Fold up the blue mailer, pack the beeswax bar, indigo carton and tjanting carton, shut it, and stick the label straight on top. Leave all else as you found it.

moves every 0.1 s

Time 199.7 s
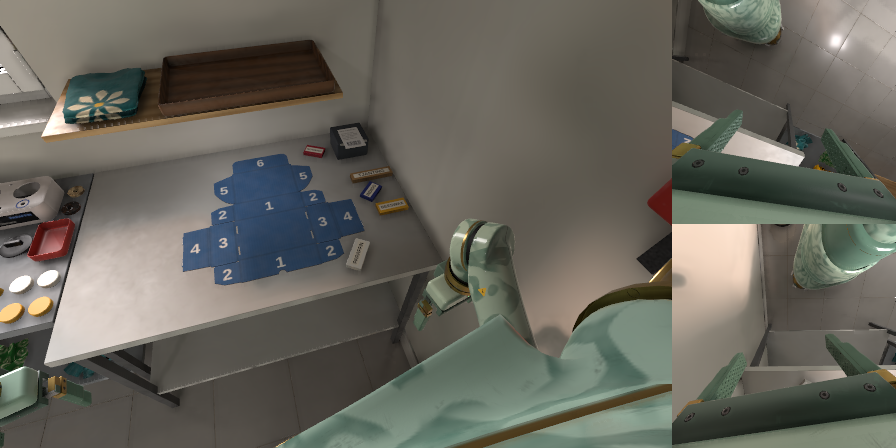C552 R555652317500600499412500453110e564614248 L389648271500600500412500453110e386584199

hold
hold
R500500503501498499500
R500501507502495498500
R499501513504492496500
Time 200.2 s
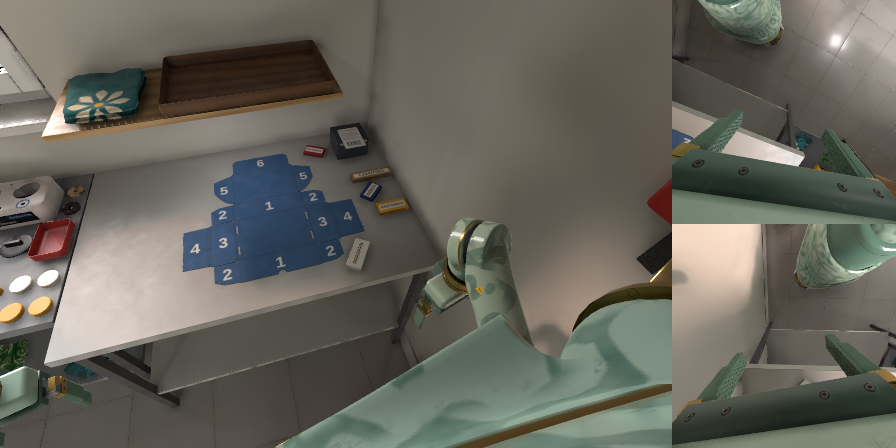C551 R555652319502600501414503449110e564614249 L389649271500600500412500453110e386584199

R498501519505489495500
R497501524507486493500
R496500530509482492500
R493498536511479490500
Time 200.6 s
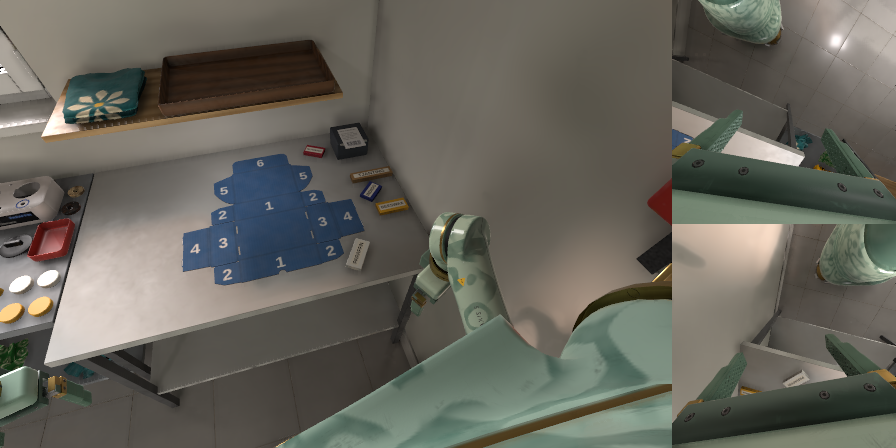C551 R554653330511598513429517432110e562615253 L389649271500600500412500453110e386584199

R490495542512476488500
R486492548514474487500
R481487553516471485500
R475482557518468483500
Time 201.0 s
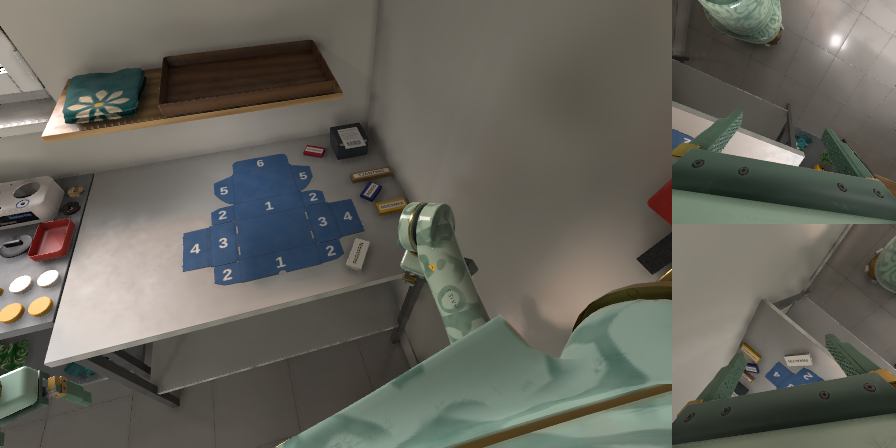C552 R548650348519592535460540418110e560616262 L389649271500600500412500453110e386584199

R468475561520466480500
R460469563522464478500e492499527
R451462561524463477500e489497526
R441455558526462475500e491496527
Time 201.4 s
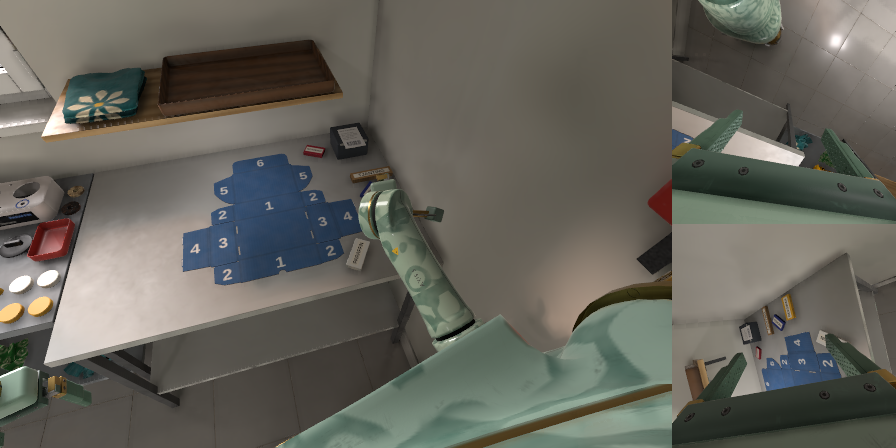C552 R532638374518570569518567428110e556615273 L389648271500600500412500453110e386584199

R432449552529461473500e492494529
R424446543531461471500e493493530
R417443532533460470500e493492530
R412444520535460469500e493490531
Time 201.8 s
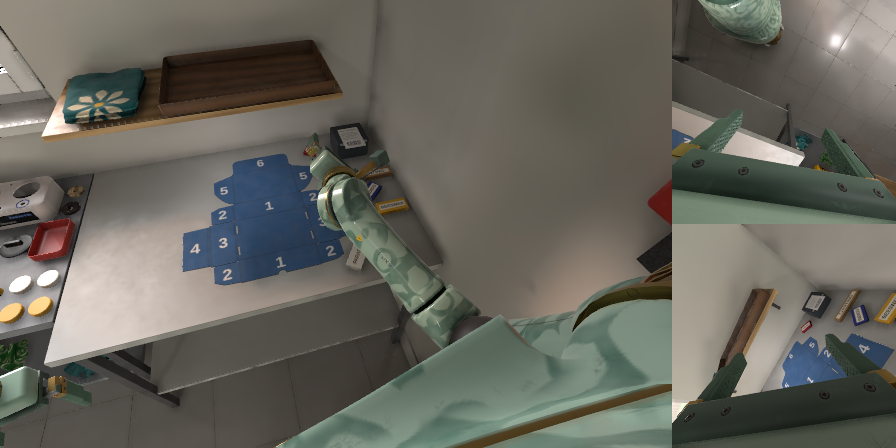C552 R497614394486526596578562494110e553612286 L389649271500600500412500453110e386584199

R409448506537461468500e494488531
R409455492538462467500e494486531
R411464479539462467500e494485531
R417475468540463467500e495483530
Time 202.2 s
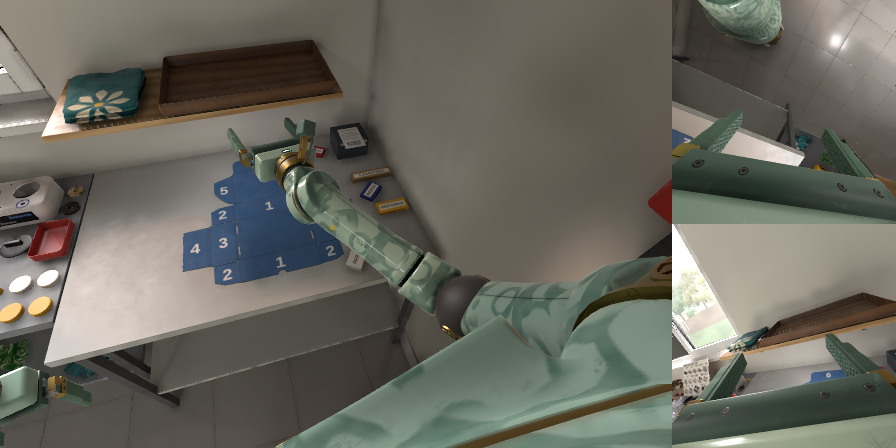C552 R460597390441494580580506560110e549607299 L389649271500600500412500453110e386584199

R426487459540463468500e496482530
R437500455540463469500e497480529
R450511453539464470500e497479529
R464521456538465470500e497476528
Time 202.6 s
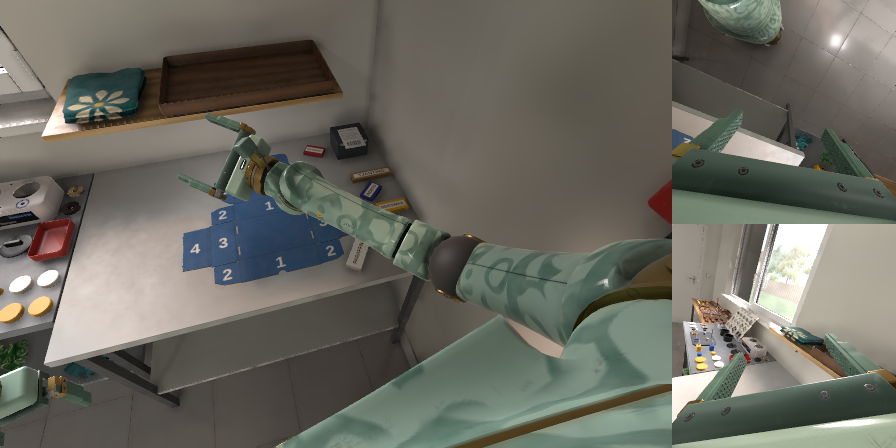C552 R435598371407495536531439573110e547599311 L389648271500600500412500453110e386584199

R478530461536466470500e497474528
R493536470534467471500e497473527
R507541479531469471500
R520542490529471471500
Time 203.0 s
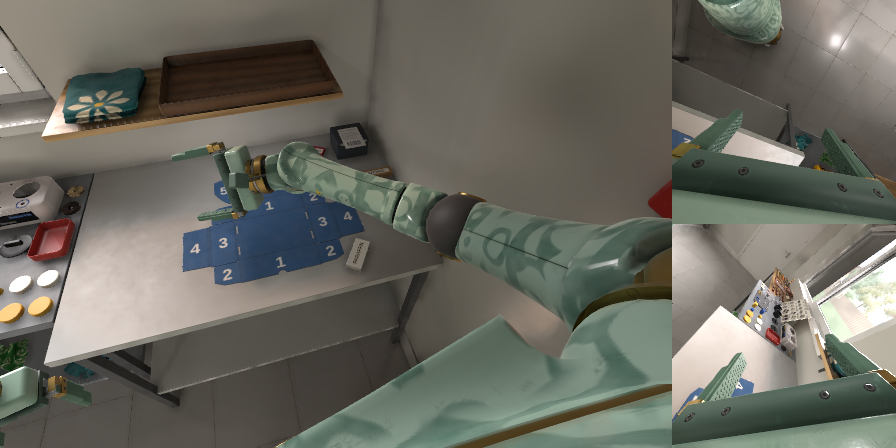C552 R433613360404528496472411536110e546589321 L389649271500600500412500453110e386584199

R531540499526473471500
R539537507522476471500
R545532513519479473500
R548526517517481475500
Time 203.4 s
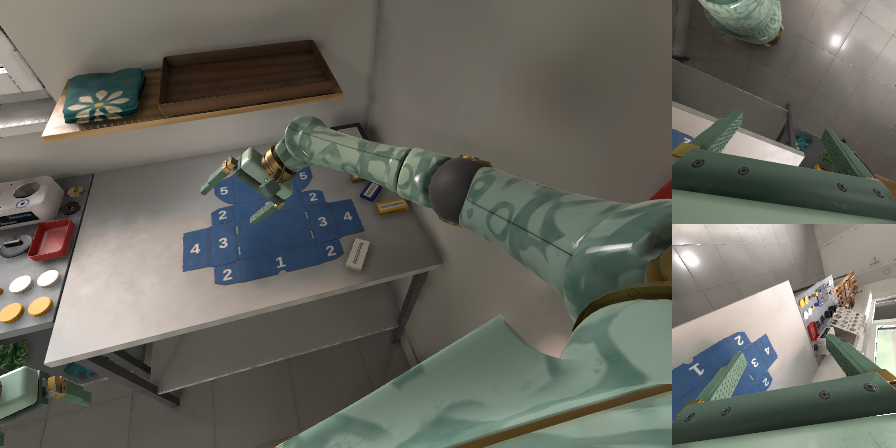C552 R450628364427566482434425494110e546579329 L389649271500600500412500453110e386584199

R549520519514483476500
R547514520511486478500
R543509520509489481500
R538505517507491484500
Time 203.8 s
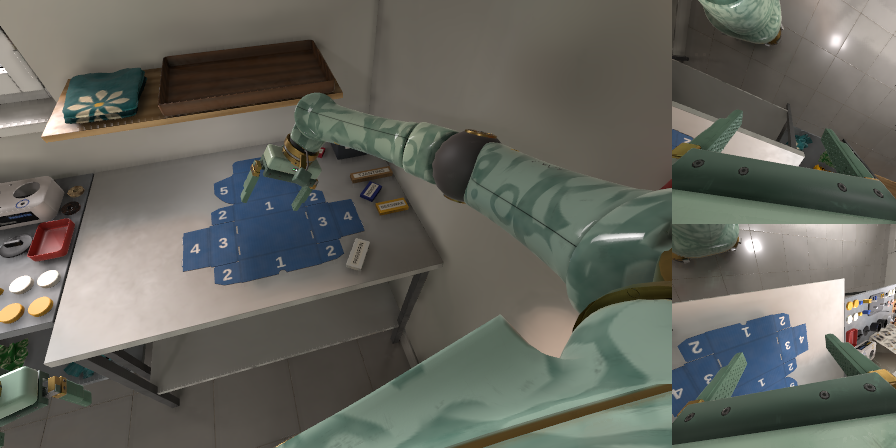C552 R469633372453586483419450470110e546571333 L389649271500600500412500453110e386584199

R532503514506493486500
R524501511504495490500
R516500508502496493500e498491503
R508499504
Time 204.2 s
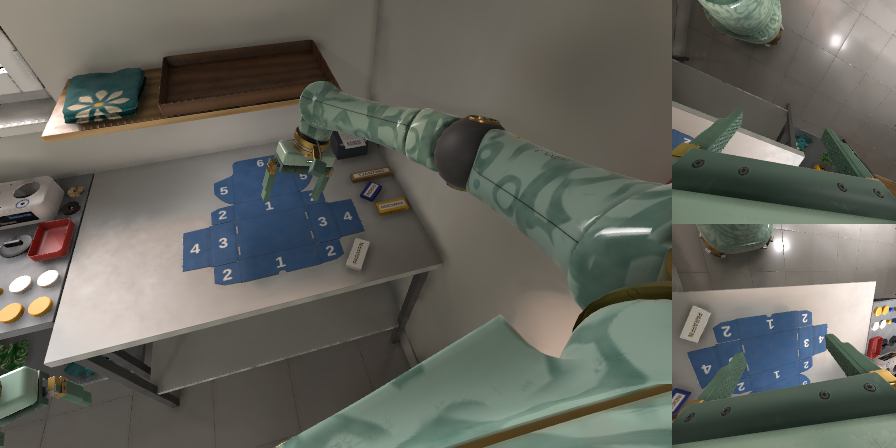C552 R478633377466593484416462462110e546567334 L389648271500600500412500453110e386584199

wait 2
R500500499
hold
L505498508501500500488
L514495525502501501500
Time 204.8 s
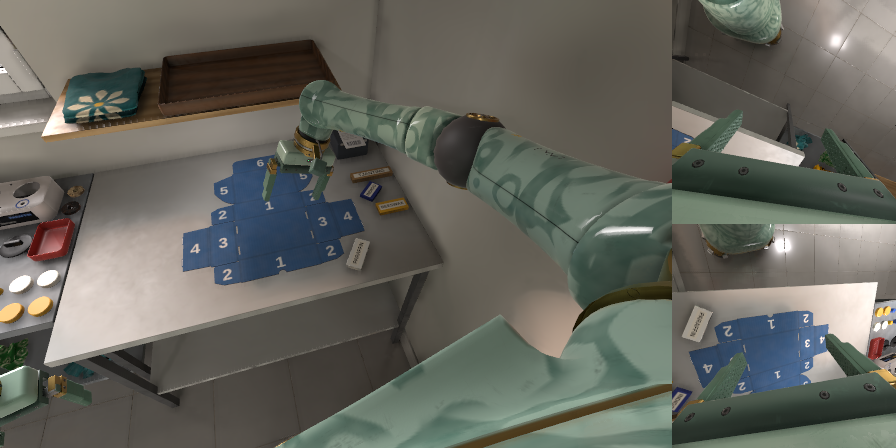C551 R478633377466593484416462462110e546567335 L390648272500600500412501453110e386585200

L521493540502501501476
L524492546502501501500
L524492547503501502487
L524492546504501502500
